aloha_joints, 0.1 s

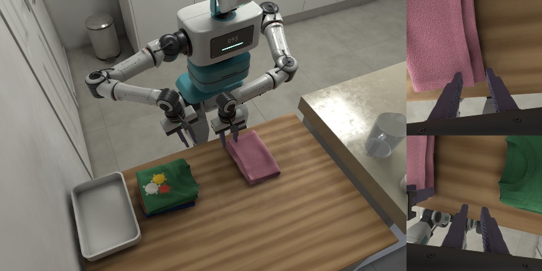R joints 55 83 -48 125 -81 86 46, 356 -311 937, 6 24 -97, -9 -97 -24, 24. L joints 79 -17 -89 70 -101 96 81, 373 -135 847, -1 11 -99, -10 -99 -11, 44. Torso joints 339. Base. Camera 1084 -624 1952, -56 28 -78, 48 88 -2
[1.381, -0.290, -1.561, 1.217, -1.763, 1.683, 1.408, 0.34, 0.953, 1.454, -0.832, 2.174, -1.413, 1.509, 0.802, 0.19, 0.339, 0.000, 0.000, 0.000]

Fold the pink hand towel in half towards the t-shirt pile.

[1.364, -0.289, -1.578, 1.214, -1.776, 1.663, 1.408, 0.34, 0.952, 1.455, -0.832, 2.174, -1.413, 1.508, 0.802, 0.19, 0.339, 0.000, 0.000, 0.000]
